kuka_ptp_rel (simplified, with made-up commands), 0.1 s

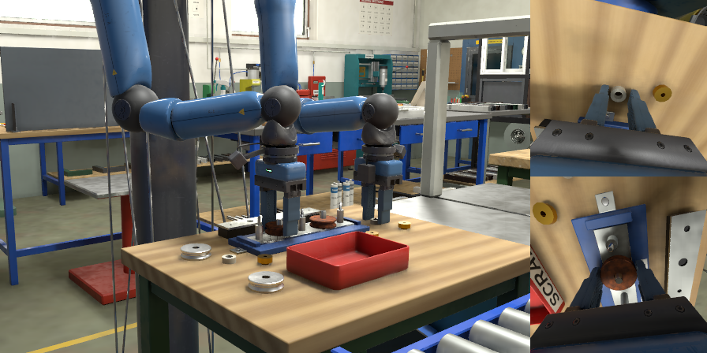R joints -28 3 95 0 -99 -62, 413 -37 914, 0 0 -100, -100 -1 0, 53. L joints 1 -2 99 0 -97 -91, 423 220 898, 0 0 -100, 100 0 0, 33. Torso joints 822. Base. Camera 1235 -698 1191, -78 60 -17, 61 80 0

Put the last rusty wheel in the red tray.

R: PTP_REL {A1 -0.11, A2 0.02, A3 1.13, A4 0.00, A5 -1.15, A6 0.12}
R: GRIP(41.7)
L: PTP_REL {A1 -0.24, A2 0.11, A3 0.92, A4 0.00, A5 -1.03, A6 0.24}
